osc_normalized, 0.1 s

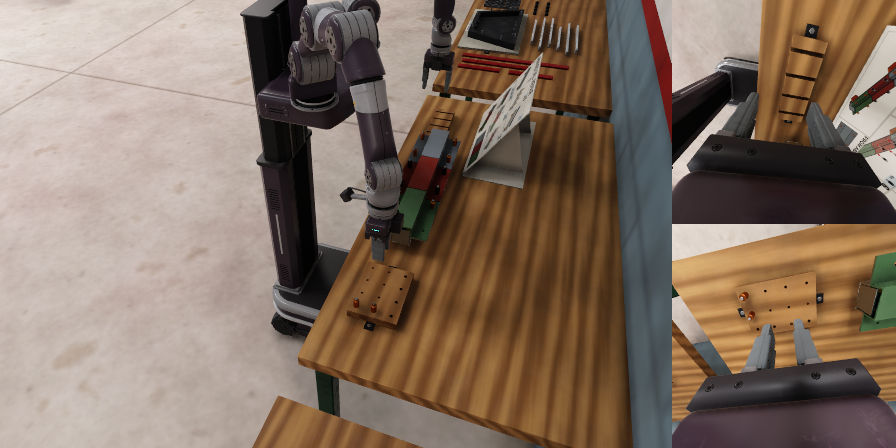R 350 -502 1037, 1 1 -100, -1 100 1, 29. L 295 339 1034, -1 0 -100, 100 0 -1, 68. Base. Camera 553 -1271 1855, -28 68 -68, 93 36 -2

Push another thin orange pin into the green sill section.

[0.018, -0.118, -0.042, 0.000, 0.000, 0.000, 0.39, 0.000, 0.000, 0.000, 0.000, 0.000, 0.000, -0.44, 0.000, 0.000, 0.000]
